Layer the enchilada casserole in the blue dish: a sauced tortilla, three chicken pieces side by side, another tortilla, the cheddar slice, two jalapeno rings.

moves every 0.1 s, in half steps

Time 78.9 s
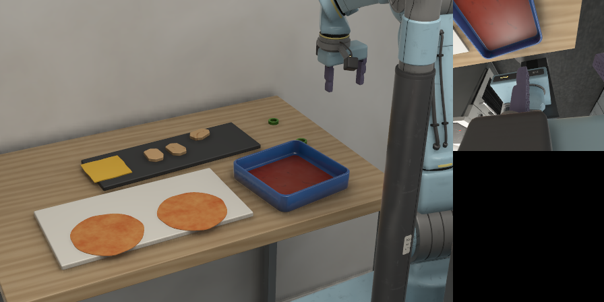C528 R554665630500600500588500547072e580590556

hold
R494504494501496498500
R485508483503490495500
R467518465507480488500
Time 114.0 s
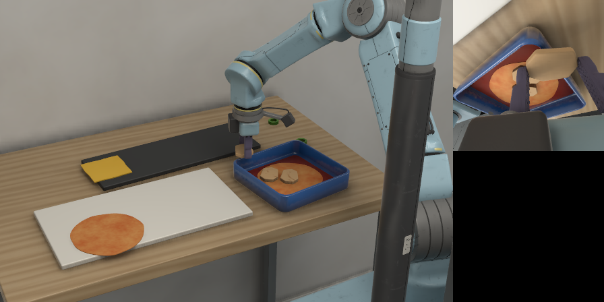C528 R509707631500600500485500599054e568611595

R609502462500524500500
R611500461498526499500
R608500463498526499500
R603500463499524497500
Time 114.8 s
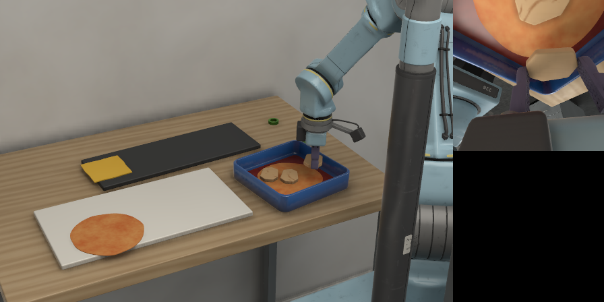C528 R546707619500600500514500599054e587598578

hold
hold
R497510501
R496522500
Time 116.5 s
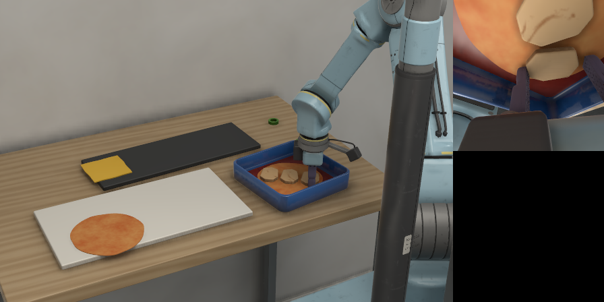C528 R545719618500600501513499599061e583602585

R500480500
R500462500
R498442499
R492434495501498506500
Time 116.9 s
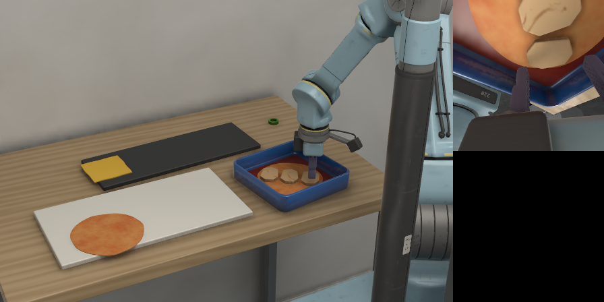C528 R545711618500600501513499599061e585599580

R468444480505490515500
R442464464506482525500
R419484449509478534500
R406496439514474542500
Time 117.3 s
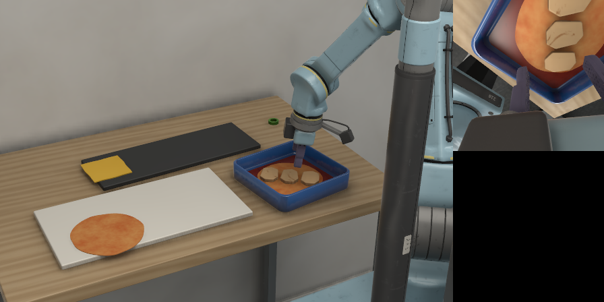C528 R533702611482598505502495600061e587594571

R398500434518474542500
R398502436521478539500
R419502449518486528500
R442500461514490516500
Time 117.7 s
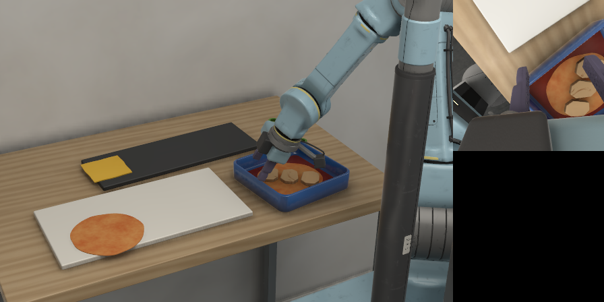C528 R513702598456589513489480597061e583593568

R451500469511492512500
R452500470513494510500
R456500472514494508500
R462500474511494505500
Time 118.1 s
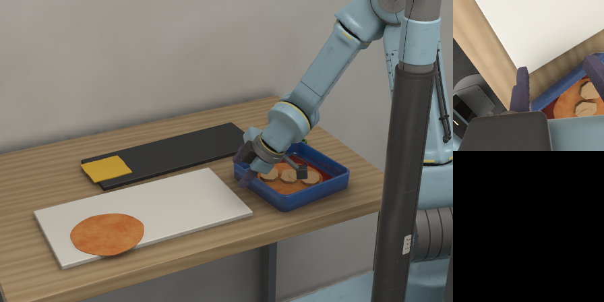C528 R503702591449584519486470594061e573592562

R466500479511496502500e460498473
R466500479512496503500e464500475
R464500478512496503500e465500473
R466500479512496503500e468502475
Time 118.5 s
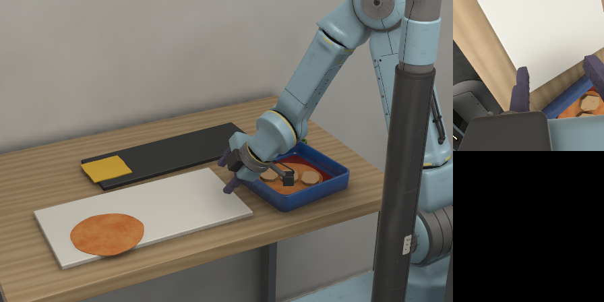C528 R495702586446581524483462591061e564592557

R463498477513494501500e465502476
R459500475515494498500e462502474
R454500471518494497500e460506473
R452500470518492497500e459508475
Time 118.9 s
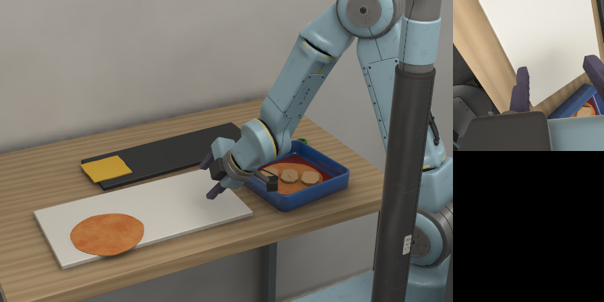C528 R486702581446578531479451585061e556593551

R451500469518492497500e460508477
R442500464524490496500e455512477
R434500459529486492500e449518473
R425500453532484490500e441520463
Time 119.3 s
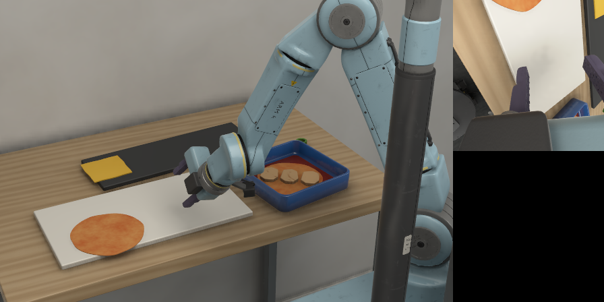C528 R474702573445573540470438573061e546596545

R417500448537480486500e434526454
R418500446537478483500
R438500459527482486500
R464500478517490492500
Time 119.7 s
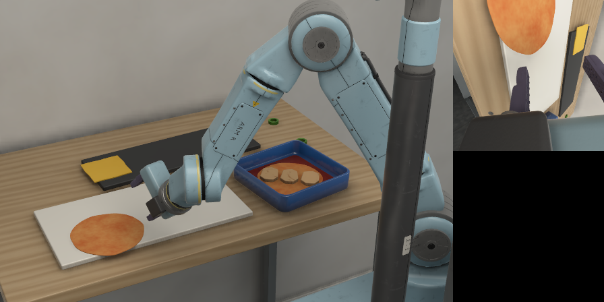C528 R457702562446568550454427550061e534601536

R485500490
R495500497503498499500
hold
hold
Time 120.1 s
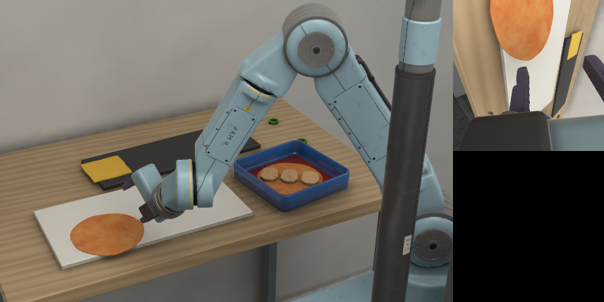C528 R455702561446567552451426546061e532602535

R496508495501500503511
R490520489506500506500
R479538477510500511500
R470552469514500516500
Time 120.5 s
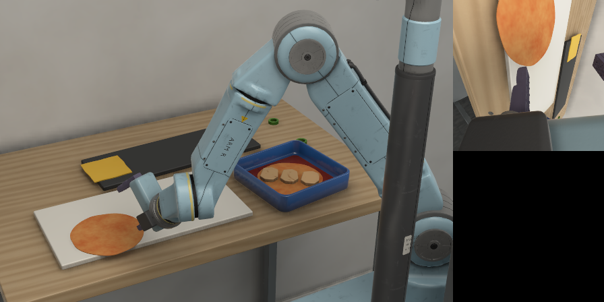C528 R453706558443562554455422543072e527606533

R467558470515500517500
R469556474515500514500
R475544487510500511500
R482530503
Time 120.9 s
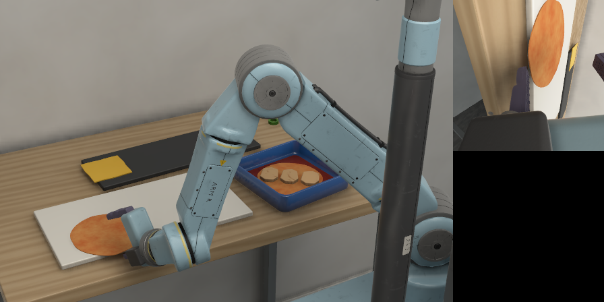C528 R447717552438551559463414535072e513618528

R483516515
R480506521
R482502517
R491502511
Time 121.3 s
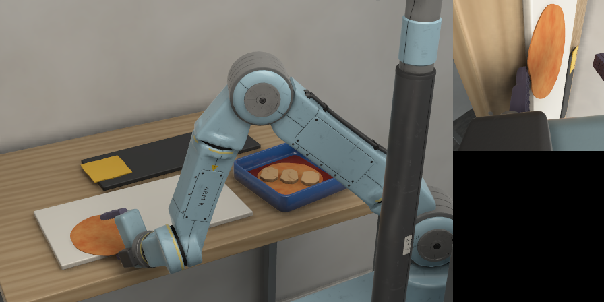C528 R443720556437550560464413535072e511620529

hold
hold
hold
R498490503500500500460
R496480507500500500460
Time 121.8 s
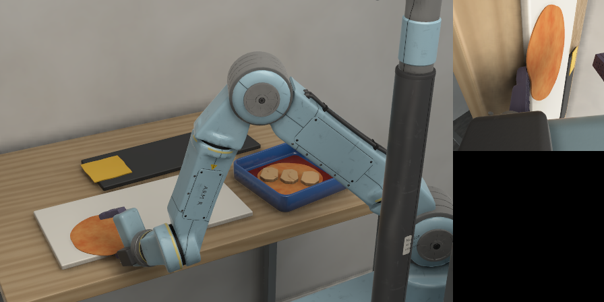C528 R443720556437550560464413535072e511620530

R493478512500500500460
R493488515
R495494511
R500496504500500500460
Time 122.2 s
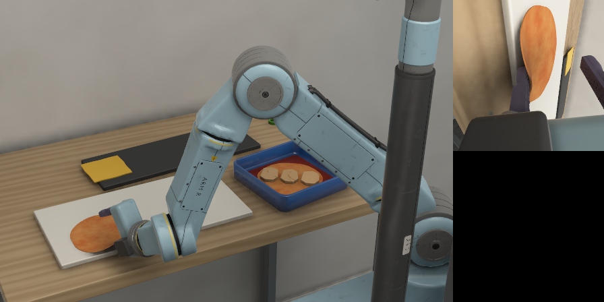C528 R441716559437550560464413535052e512618531

R500498500500500500460
R500498500499500502462
R498484503492500509500
R496464507482500517500
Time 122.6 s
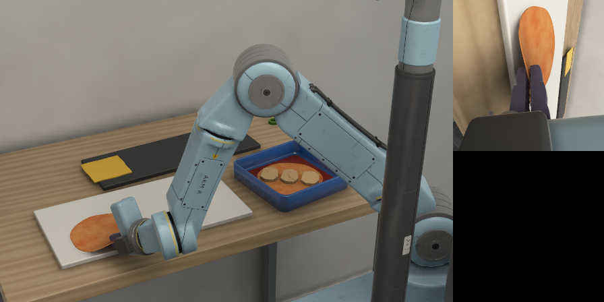C528 R441714559436550559467413537002e514617532

R493432515475500522500
R488404523472496525500
R488388528471494527500e578442549
R489382529472494525500e583446545
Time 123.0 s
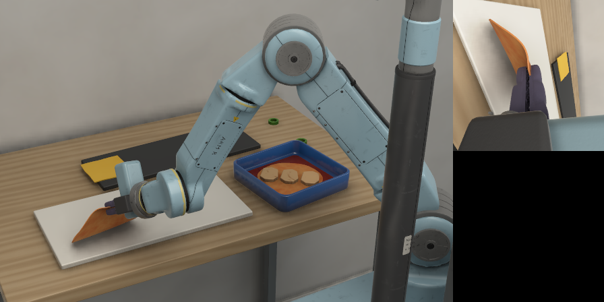C528 R439699563427548549479417551002e527606541

R502388534476496520500
R522400544478498517500
R555432555477502507500
R583462564477508495500
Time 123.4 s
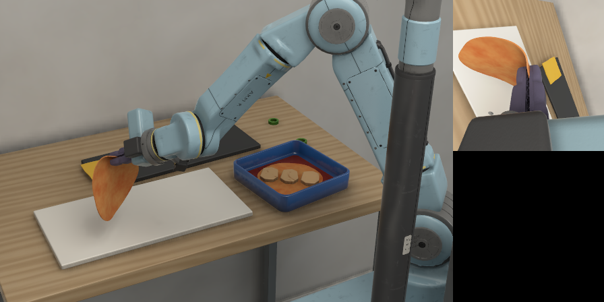C528 R444675574420547538489427567002e546596546

R598484566479512489500
R604498567480514487500
R607504567479516485500
R602502564479518485500
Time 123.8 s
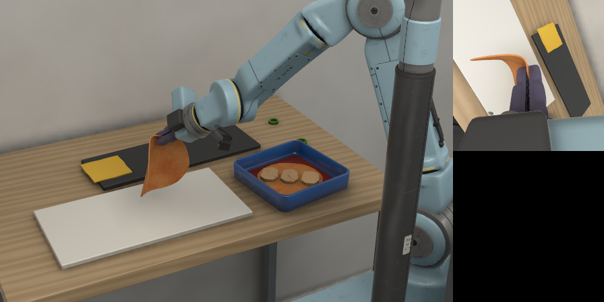C528 R466673588429560537490439579002e562591547

R587502554485518486500
R569502545489516488500
R561502538489514491500
R561502538491514492500
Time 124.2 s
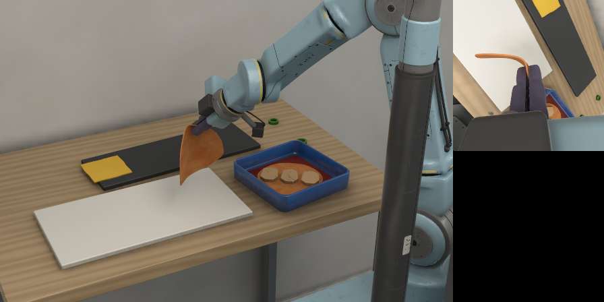C528 R482673598439569538495448586002e569589543

R558502539492516490500
R554502534493516489500
R556502535493516489500
R572502547491522487500
